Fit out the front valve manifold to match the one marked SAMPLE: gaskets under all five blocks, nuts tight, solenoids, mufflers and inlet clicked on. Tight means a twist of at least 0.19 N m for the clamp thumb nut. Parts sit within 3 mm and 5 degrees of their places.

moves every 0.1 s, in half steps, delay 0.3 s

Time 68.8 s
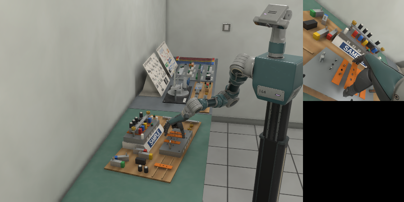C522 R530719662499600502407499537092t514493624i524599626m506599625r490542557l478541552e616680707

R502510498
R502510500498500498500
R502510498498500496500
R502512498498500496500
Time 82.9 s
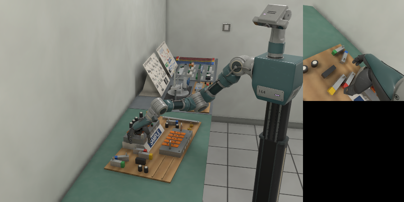C522 R478709627500600498400500504082t515498624i524595625m506596625r490540566l479539560e567677683

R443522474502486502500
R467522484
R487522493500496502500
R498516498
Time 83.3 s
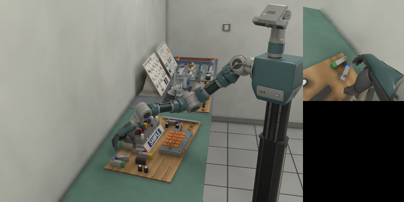C522 R460714620501600500400501490082t515498624i524595625m506596625r490540566l479539560e555672670

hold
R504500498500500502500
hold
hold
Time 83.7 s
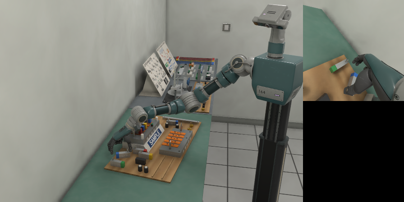C522 R456718618501600500401500487082t515498624i524595625m506596625r490540566l479539560e552670664

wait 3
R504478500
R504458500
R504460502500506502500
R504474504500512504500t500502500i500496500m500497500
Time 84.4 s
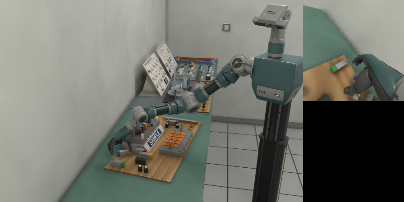C522 R456718618500600500401500487082t515498624i524595625m506596625r490540566l479539560e553670664

R503490506499520506500t500508500i500490500m500491500
R503500508497528506500t500511500i500486500m500488500
R505504511497532508500t500511500i500487500m500488500
R505504511497536510500t500511500i500487500m500488500
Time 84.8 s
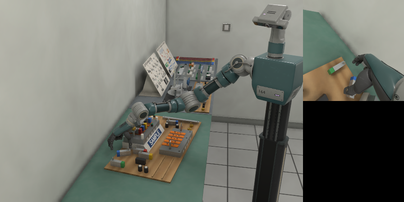C522 R456711618498600500400498492081t515499624i524594625m506595625r490540566l479539560e552670665

R505504511497536510500t500510500i500489500m500488500
R505504511495536510500t500510500i500495500m500490500
R505506511495536508500t500509500i500497500m500495500
R505506511493536507500t500503500m500497500
